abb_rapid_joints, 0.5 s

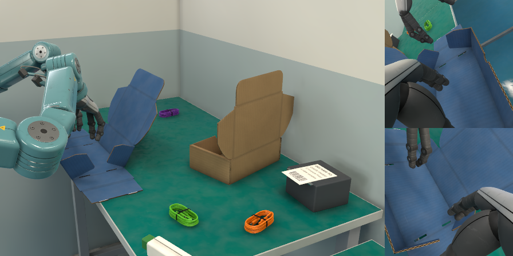R joints 79 10 -64 93 56 -88 41, 502 43 929, -22 -1 -98, 82 55 -19, 96, tips 17 -10 124, 21 101 126, 4 103 125. L joints 49 46 -23 103 79 -92 -32, 495 260 907, -4 8 -100, -39 92 8, 96, tips 16 12 123, 21 -105 124, 4 -107 125. Torso joints 246. Base. Camera 310 -1091 1374, 39 85 -35, 91 -42 0
T_ROB_R: MoveAbsJ [79.0,10.4,-64.3,93.4,56.3,-87.8,40.8], vmax, fine, tool0;
T_ROB_R: g_MoveTo 96.0;
T_ROB_R: Set_thumb [17.2,-10.0,123.8];
T_ROB_R: Set_index [21.1,100.8,125.5];
T_ROB_R: Set_middle [3.9,103.3,125.3];
T_ROB_L: MoveAbsJ [49.5,45.7,-23.2,103.1,78.8,-91.9,-32.3], vmax, fine, tool0;
T_ROB_L: g_MoveTo 96.0;
T_ROB_L: Set_thumb [15.7,12.0,123.1];
T_ROB_L: Set_index [21.1,-105.2,124.4];
T_ROB_L: Set_middle [3.9,-107.1,125.4];
Set_torso [245.6];
Set_base [0.0,0.0,0.0];

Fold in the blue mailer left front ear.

T_ROB_R: MoveAbsJ [74.3,6.9,-65.5,93.0,41.6,-80.5,60.1], vmax, fine, tool0;
T_ROB_R: Set_thumb [14.7,-9.1,123.9];
T_ROB_R: Set_index [21.0,102.2,125.0];
T_ROB_R: Set_middle [3.8,102.2,125.2];
T_ROB_L: MoveAbsJ [37.3,64.4,-10.3,121.0,84.1,-94.8,-11.7], vmax, fine, tool0;
T_ROB_L: Set_thumb [15.8,11.9,123.4];
T_ROB_L: Set_index [21.1,-105.5,124.5];
T_ROB_L: Set_middle [4.0,-107.3,125.5];
Set_base [-0.1,0.1,0.0];
